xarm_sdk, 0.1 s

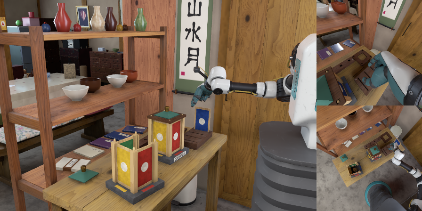R 466 -551 245, 46 13 -88, 23 -97 -2, 26, tips 15 19 124, 16 75 126, 6 44 74, -10 40 66, -21 39 59. Base. Camera 196 871 640, 30 -91 -27, -95 -31 1
arm.set_servo_cartesian([465.6, -550.9, 245.1, -178.5, -28.8, 12.7])
arm.set_gripper_position(227)
arm.move_thumb(14.9, 18.6, 124.3)
arm.move_index(15.5, 75.0, 125.7)
arm.move_middle(6.4, 43.6, 73.7)
arm.move_ring(-9.8, 40.0, 65.8)
arm.move_little(-21.0, 39.0, 59.5)
base.move(0.0, 0.0, 0.0)

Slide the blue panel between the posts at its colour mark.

arm.set_servo_cartesian([453.4, -605.2, 235.5, -179.0, -29.8, 2.5])
arm.set_gripper_position(226)
arm.move_thumb(14.7, 19.0, 124.3)
arm.move_index(15.5, 75.1, 125.7)
arm.move_middle(6.4, 43.6, 73.8)
arm.move_ring(-9.8, 39.9, 65.8)
arm.move_little(-20.6, 39.0, 59.4)
